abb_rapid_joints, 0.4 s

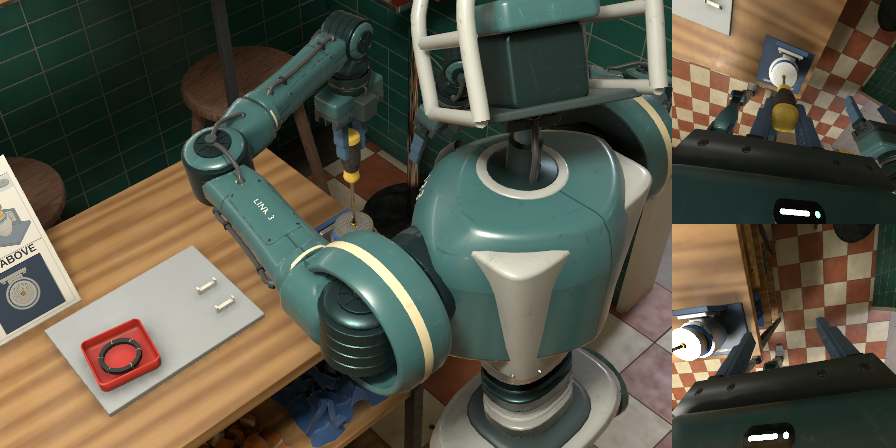R joints 38 61 -41 116 -119 88 38, 447 -300 190, 28 3 -96, 8 -100 -1, 86. L joints 93 -2 -83 77 91 -97 -95, 434 -92 308, 1 0 -100, 10 -99 0, 29. Torso joints 484. Base. Camera -402 612 1172, 57 -45 -69, -66 -75 -5
T_ROB_R: MoveAbsJ [37.9,61.2,-40.5,116.4,-119.5,87.7,37.6], vmax, fine, tool0;
T_ROB_R: g_MoveTo 85.9;
T_ROB_L: MoveAbsJ [92.9,-2.4,-83.0,76.8,90.7,-97.5,-94.8], vmax, fine, tool0;
T_ROB_L: g_MoveTo 29.0;
Set_torso [484.1];
Set_base [0.0,0.0,0.0];

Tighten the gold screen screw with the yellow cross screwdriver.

T_ROB_R: MoveAbsJ [37.4,61.1,-40.7,116.2,-119.9,87.2,37.5], vmax, fine, tool0;
T_ROB_L: MoveAbsJ [92.1,-1.6,-82.6,77.7,90.3,-96.9,-134.5], vmax, fine, tool0;
T_ROB_L: g_MoveTo 0.3;
Set_torso [487.3];
Set_base [-0.1,0.1,0.0];
